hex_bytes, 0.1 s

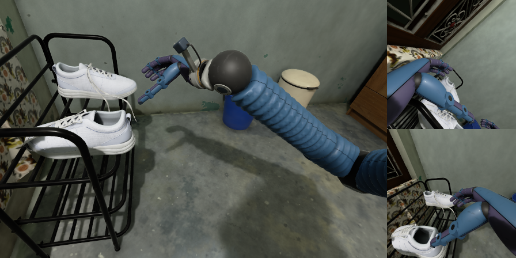R -96 269 478, -82 58 0, -7 -10 99, 108, tips 15 -20 141, 23 103 142, 6 103 142, -11 104 138. L -385 177 286, 59 -7 81, 81 -3 -59, 116, tips 15 27 139, 23 -111 142, 6 -111 142, -11 -111 137. Camera 905, 7 65 76, 99 -11 0

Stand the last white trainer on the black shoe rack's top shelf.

7D387076A80080080011C800800800800800800800800800800800800800800800800800800000800800800800800800800800800800800800
